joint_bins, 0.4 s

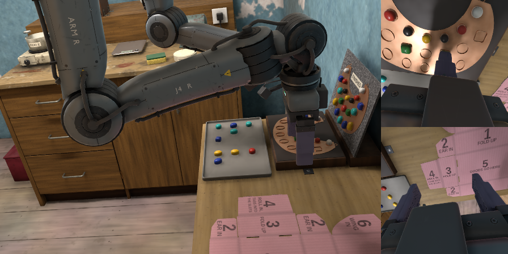R joints -10 4 -15 115 5 -104 10, 358 -173 201, 0 0 -100, 0 -100 0, 94. L joints 0 0 -21 82 -2 -82 23, 401 109 60, 0 0 -100, 0 -100 0, 0. Torso joints 727. Base. Camera 247 -813 609, -13 87 -48, 99 7 -13

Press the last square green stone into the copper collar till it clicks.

128 128 128 128 128 128 128 255 128 128 128 122 128 134 128 0 128 128 128 128
